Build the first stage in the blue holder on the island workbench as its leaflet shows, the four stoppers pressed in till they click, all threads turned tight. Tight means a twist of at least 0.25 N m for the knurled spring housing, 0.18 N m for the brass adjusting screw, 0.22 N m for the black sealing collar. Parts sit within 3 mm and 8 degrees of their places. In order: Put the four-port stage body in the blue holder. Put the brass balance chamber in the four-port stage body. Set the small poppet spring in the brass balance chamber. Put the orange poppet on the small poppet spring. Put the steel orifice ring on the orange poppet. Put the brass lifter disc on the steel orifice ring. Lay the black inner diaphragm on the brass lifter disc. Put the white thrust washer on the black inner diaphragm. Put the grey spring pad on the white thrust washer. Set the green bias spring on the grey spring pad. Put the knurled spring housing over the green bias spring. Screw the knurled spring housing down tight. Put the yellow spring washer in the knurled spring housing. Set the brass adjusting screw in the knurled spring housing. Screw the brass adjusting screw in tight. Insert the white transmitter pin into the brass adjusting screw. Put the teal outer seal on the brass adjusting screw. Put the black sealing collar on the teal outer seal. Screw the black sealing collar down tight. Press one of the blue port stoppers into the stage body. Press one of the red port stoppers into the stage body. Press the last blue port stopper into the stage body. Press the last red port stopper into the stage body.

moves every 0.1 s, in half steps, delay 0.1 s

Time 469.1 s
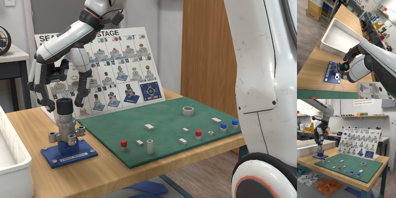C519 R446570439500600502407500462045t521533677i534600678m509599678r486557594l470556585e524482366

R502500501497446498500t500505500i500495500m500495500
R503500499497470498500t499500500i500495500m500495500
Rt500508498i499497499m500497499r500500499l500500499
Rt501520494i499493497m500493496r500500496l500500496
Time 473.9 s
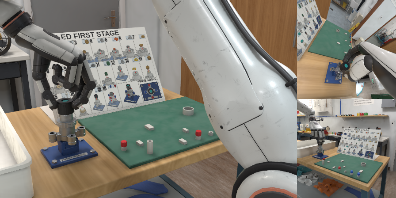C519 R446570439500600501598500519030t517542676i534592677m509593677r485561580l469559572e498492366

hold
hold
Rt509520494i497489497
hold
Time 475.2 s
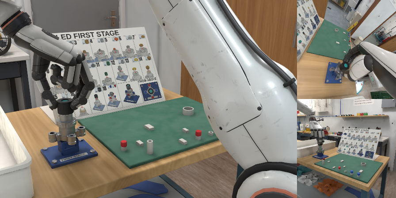C519 R446570439500600501598499520029t519542676i534593678m508592677r485561580l469559572e498492366

R505496503496516502500t512527491
R504496501499508502500
hold
Rt515528491
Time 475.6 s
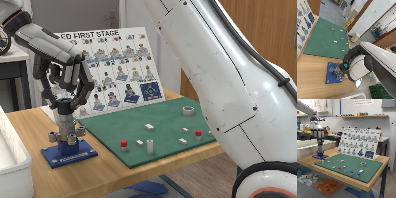C519 R446570439500600500599500512029t518542676i534592677m508592677r485561580l469559572e497494368

hold
Rt510518495i498491497m500492497
Rt502504499i500498499m500498499
Rt500499500i500501500m500501500
Rt500499500i500502500m500501500
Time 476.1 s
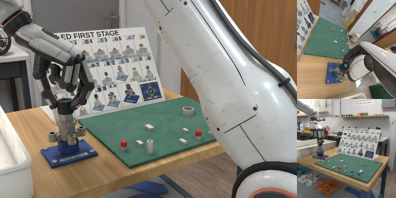C519 R446570439500600500599500512030t518541676i534593677m508592677r485561580l469559572e497494368

Rt501499500i500502500m500502500
Rt501499500i500503500m500502500
Rt502496500i500504500m500505500r500499502l500499502
R503498499t504495500r500498506l501496504
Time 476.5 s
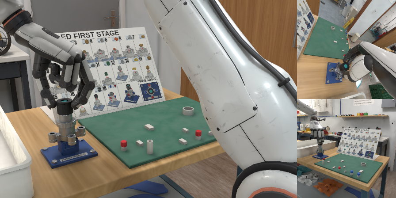C519 R446570439499600500599501511036t517538676i534595677m508595677r485561580l469559572e497494368

Rm501503500r500498505l500499506
Ri500501501r500498509l501499504
Rt501500501m501501501l501500502
Rt501501500r500499507l500501504
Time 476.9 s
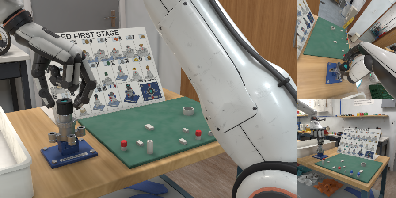C519 R446570439499600500599501511044t521533676i534598678m509599677r486558587l469557578e497494368

Rr500500503l500501504
Rr500500502l500500502
Rr500500501l501499502
R503494499
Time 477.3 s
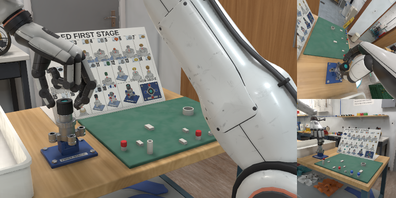C519 R446570439499600500599501511044t521534676i534599678m509600678r486557593l469557582e497494368

R503480499
R503466499l501499501
R503462499
R503466499l501499501
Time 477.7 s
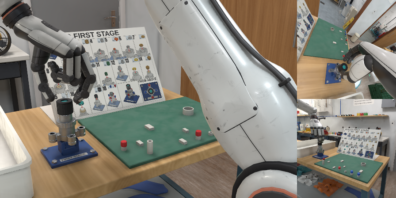C519 R446565439499600500599501511044t521534676i534599678m509600678r486557594l470556584e497493368

R503482499
hold
R503500499
hold
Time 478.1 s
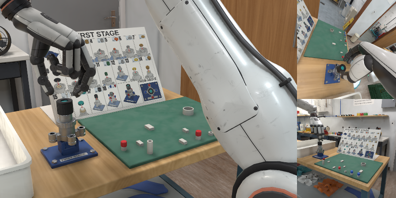C519 R446562439499600500599501511044t521534676i534599678m509600678r486557594l470555584e497493368

Rt500499501i500501500
Rt500492502i499510502m499492495
Rt499476503i495527503m498474476
Rt501466501i493535501m499463448
Rt501465498i493536496m500477444
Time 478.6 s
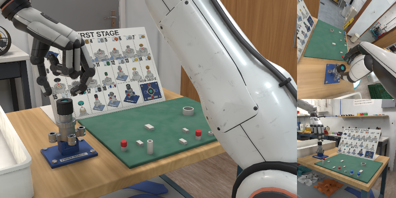C519 R446562439499600500599501511054t521524679i532612681m508588669r486557594l470555584e497493368

Rt500473496i492523495m502491457
Rm501500481
Rm501498491
Rm500499497
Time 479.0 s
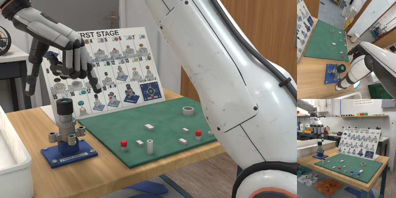C519 R446562439499600500599501511098t521486676i522647677m509563609r486557594l470555584e497493368

hold
hold
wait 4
R509482501t500508501i499496501
R521470505500502500500t500513501i499491501
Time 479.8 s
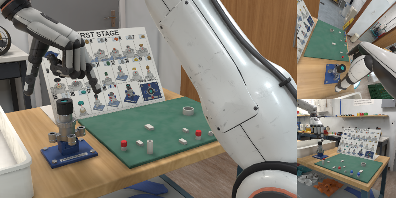C519 R446562439499600500599501511098t521485675i522646677m509562606r486557594l470555584e497493368

R552476513500508500500t500515501i500488501
R580496520500514500500t500513500i500492499
R595514523500516500500t500513500
R598524523500516500500t500513500i500495499
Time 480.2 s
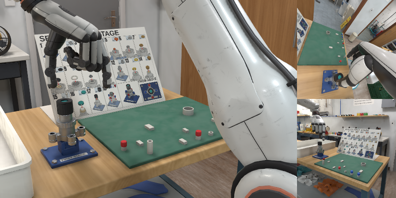C519 R461559443499600500600501502070t521505676i521631678m509562606r486557594l470555584e505488367

R598528523498516499500t500513500i500490500
R597526524499516497500t500511500i500488500
R597528524501516498500t500510500i500489500
R597528524501516498500t500509500i500489500
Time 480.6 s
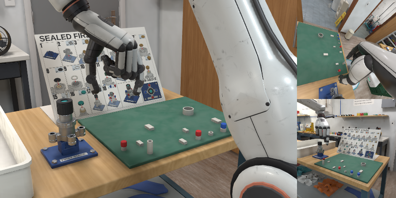C519 R479565448499600500600501492051t521518677i521620678m509562606r486557594l470555584e512485367

R598528523499518497500t500509500i500488500
R595528523499516497500t500508500i500488500
R594528522501516498500t501500500i500497500
R595528523501516498500t501511498i501488498m500500497r500500497l500501498
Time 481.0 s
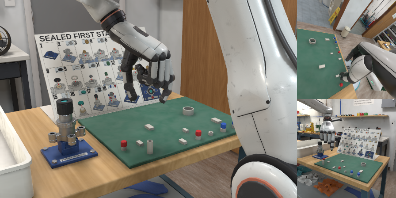C519 R500572453499600500598501480033t521529677i521606678m509562606r486557594l470555584e519484369

R595528523501516498500t500502500i500496500m500501500r500500499l500500501
R597528524499518497500t500507499i501491499m500500499r500500499l500500499
R595528523499516497500t501515497i502483497m500500496r500501497l500500497
R594528522501516498500t500498500i500501500m500500501r500500501l500500501
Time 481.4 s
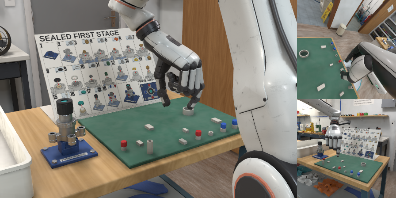C519 R520578459499600500594501467024t522535676i522598677m509562604r486557593l470556583e525484372

R594528522501516498500
R594528522501516498500t499489502i498511502
R591530523501516498500
R583530520501514498500
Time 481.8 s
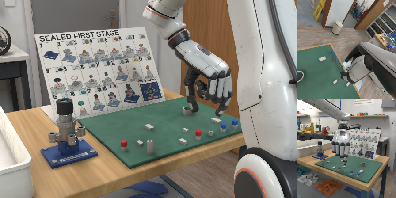C519 R541585464499600500590501456028t521532676i522601678m509562605r486557594l469555585e530486378

R559530513501510498500
R533526508501506498500
R515516503
hold
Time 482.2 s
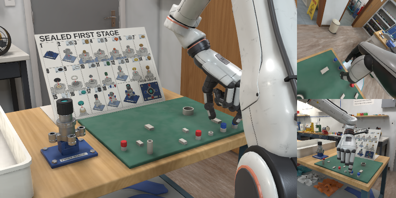C519 R552592467499600499587500450029t521531676i522601678m509562605r486557594l469555585e534489383

hold
hold
hold
hold
hold
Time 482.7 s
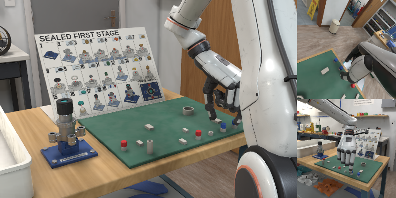C519 R552592467500600500587500450029t521531676i522601678m509562605r486557594l469555585e534489384

hold
R498498499
hold
R499498497
hold
R501500498t500503500i500497500
R499510504t500509500i500492500
R499522509t500512500i500488500
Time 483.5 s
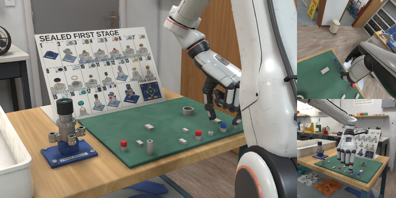C519 R552592467500600500587500450028t521532676i522601678m509562605r486557594l469555585e534489384

R498524506t500510500i500490500
R499518502t500506499i500493498m500500499r500500499l501500499
Rt500499500i500498500m500500501r500500501l501500500
R499502497t500499500i500499500m500500501r500500501
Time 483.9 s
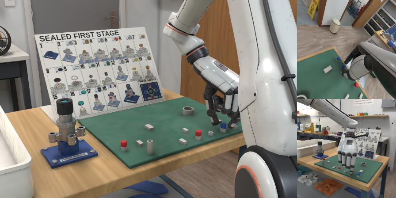C519 R552597469500600500587500450010t522544676i522588678m509562605r486557594l469555585e534491386

Rt501509498i502489498m500500498r500500498l500500498
Rt500500501i499500500m499500500r500500499l501500500
Rt500500501i499500500l501500500
Rt500503499i500497499m500500498r500501499l500500499
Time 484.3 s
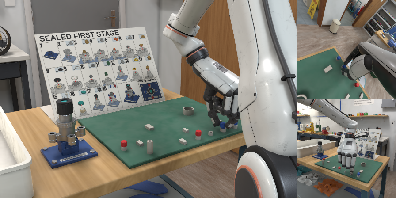C519 R552597468500600500587500450006t522546676i522584677m509562605r486557593l470555584e534491386

Rt501513496i502487496m501499495r500500496l500500496
Rt501516495i502485495r500500496l501500496
Rt500510497i501490497m500500495r500500496l501501496
Rt500509498m500500495r500500496l501501496
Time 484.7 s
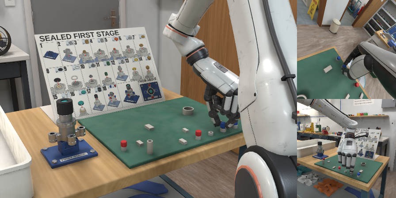C519 R552597468500600500587500450001t522549675i523581676m509561601r486557590l470556581e534491386

Ri502490497r500501496
Rt500509498i502489497m500500496r500501496l500501497
Rt500510497m500500496r499501496l500501497
hold
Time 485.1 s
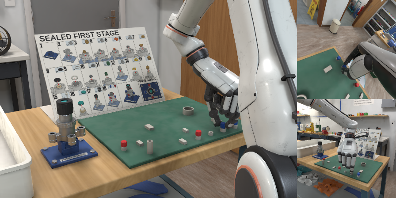C519 R552597468500600500587500450001t522550675i523581677m509562595r486558584l470557576e534491386

Rt500511497i501488496m500500496r499501497l500501497
R501496498
R501484498i502487496m500501497r500502498l500501498
R499470497
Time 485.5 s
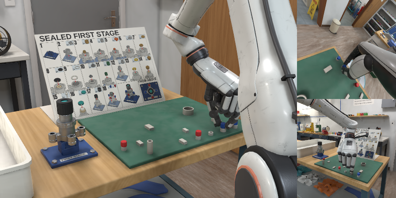C519 R552597468500600500587500450000t522550675i523581677m510562591r486558581l469558573e534491386

R495460497500498500500m500502498r500502499
R487456494500492500500
R463460490501470498500
R437466482501446498500t500513496i502486495
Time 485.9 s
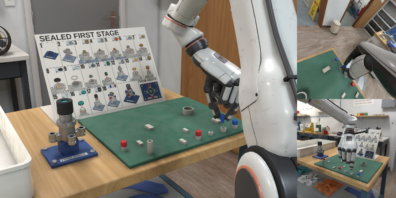C519 R550589468500600500588500452001t522550675i523581677m510564589r486560580l469559572e534489383

R419474477500436500500t501513496
R413482475500434500500t501514496i503484494
R415488476500434500500
R416490477500434500500
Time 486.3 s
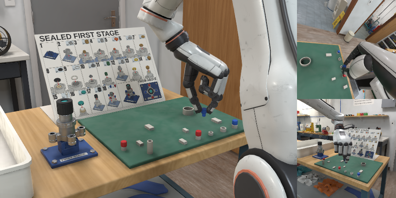C519 R535584464500600500600500495001t522550675i523581677m510564589r486560580l469559572e530481369

R415490476502434501500
R415492476502436501500
R415492476501436503500
R415492476501434503500
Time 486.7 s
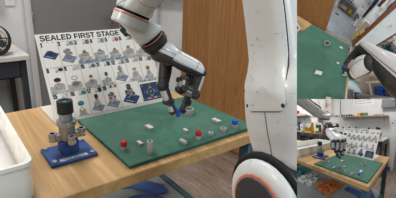C519 R516582459501600500590499543001t522550676i523581677m510564589r486560580l469559572e531477356

R416490477501434503500
R416490477501434503500
R416490477501434503500
R416492477501436503500
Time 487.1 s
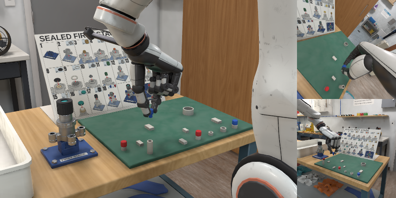C519 R497581455502600500558499581001t522550676i523581677m510564589r486560580l469559572e534475346

R415492479499436504500
R415490479499434504500
R415490479499434504500
R418490479499434504500
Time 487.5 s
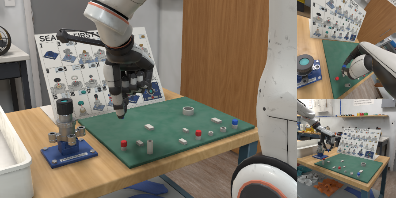C519 R476579449502600500506500600001t522550676i523581677m510564589r486560580l469559572e537474340

R420492480499438504500
R425496483499442504500
R438504485499454504500
R456512490499468504500
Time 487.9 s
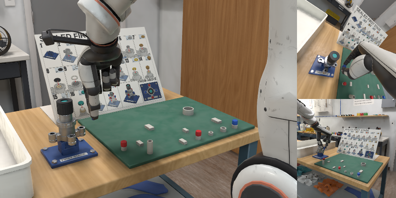C519 R461578445502600500466501594001t522550676i523581677m510564589r486560580l469559572e536474341

R477510494499484504500
R494504498
hold
hold
